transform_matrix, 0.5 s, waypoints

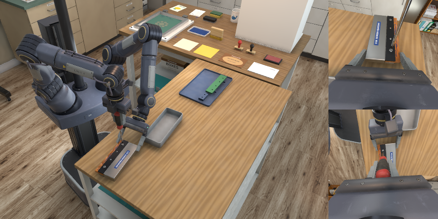R 491 -102 185, 0 1 -100, 96 29 0, 29. L 504 -81 23, 26 -78 -58, -95 -31 0, 96. Camera 1221 -571 996, -53 53 -66, 71 71 1
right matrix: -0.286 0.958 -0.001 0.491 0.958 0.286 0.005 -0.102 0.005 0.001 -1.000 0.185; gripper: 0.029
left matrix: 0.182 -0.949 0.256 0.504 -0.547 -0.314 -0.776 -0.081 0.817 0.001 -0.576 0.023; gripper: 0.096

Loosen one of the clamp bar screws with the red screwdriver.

right matrix: 0.255 0.967 0.001 0.491 0.967 -0.255 0.006 -0.102 0.006 -0.001 -1.000 0.177; gripper: 0.000
left matrix: 0.181 -0.950 0.255 0.504 -0.548 -0.313 -0.776 -0.081 0.817 0.000 -0.577 0.024; gripper: 0.087
